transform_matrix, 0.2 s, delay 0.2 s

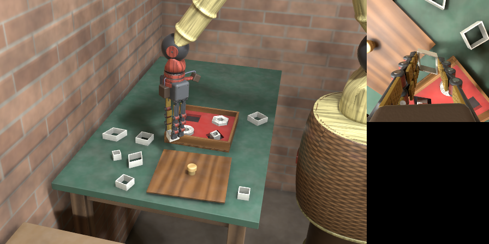R 598 97 894, 1 0 -100, 85 -53 1, 36. Base. Camera 154 1202 1601, 30 -81 -50, -93 -36 2
matrix: 0.534 0.845 0.010 0.598 0.845 -0.534 0.004 0.097 0.009 0.006 -1.000 0.894; gripper: 0.036
base: 0.000 0.000 0.000

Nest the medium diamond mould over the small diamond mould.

matrix: 0.506 0.862 0.001 0.531 0.862 -0.506 -0.001 0.018 0.000 0.001 -1.000 0.891; gripper: 0.029
